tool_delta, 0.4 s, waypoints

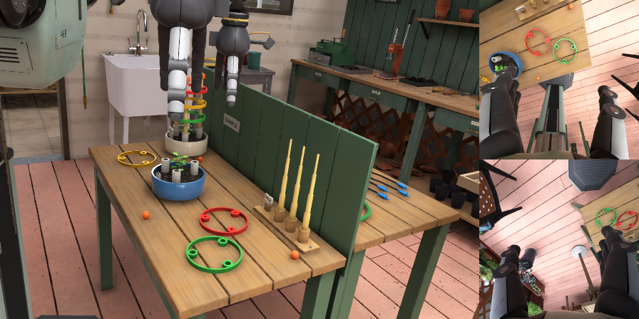R -69 125 524, 0 100 0, -10 0 100, 126, tips 0 -75 145, 23 74 147, 0 74 147, -23 74 147. L -6 205 921, 0 100 0, 10 0 -99, 126, tips 0 76 145, 23 -74 147, 0 -74 147, -23 -74 147. Base. Camera 1363, 4 38 93, 100 -10 0

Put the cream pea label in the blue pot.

R499499501500500500500 L520470541500498476476t500485500i500516500m500516500r500516500 B500500500
